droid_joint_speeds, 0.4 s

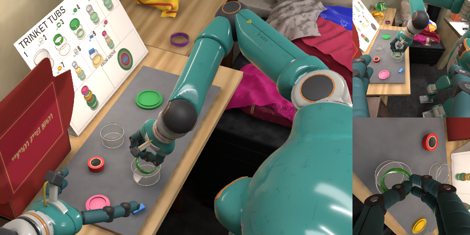R joints 84 67 -78 136 -128 93 -65, 429 -219 88, 47 -21 -86, 78 -35 51, 0, tips 0 -7 145, 12 6 146, -12 6 146. L joints 56 45 -5 111 -64 87 -120, 394 77 305, -18 -89 -43, -98 16 7, 126, tips 0 75 145, 12 -74 147, -12 -74 147. Torso joints 461. Base. Camera 80 581 1048, 22 -68 -70, -95 -32 1

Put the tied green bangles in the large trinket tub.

[-0.10, -0.06, -0.07, -0.05, -0.16, -0.05, 0.03, 1.00, 0.000, 0.000, 0.000, 0.000, 0.000, 0.000, 0.000, 0.000, 0.000, 0.00, 0.00, 0.00, 0.00, 0.00, 0.00, 0.00, 0.00, 0.000, 0.000, 0.000, 0.000, 0.000, 0.000, 0.000, 0.000, 0.000, 0.000, 0.000, 0.000, 0.000]
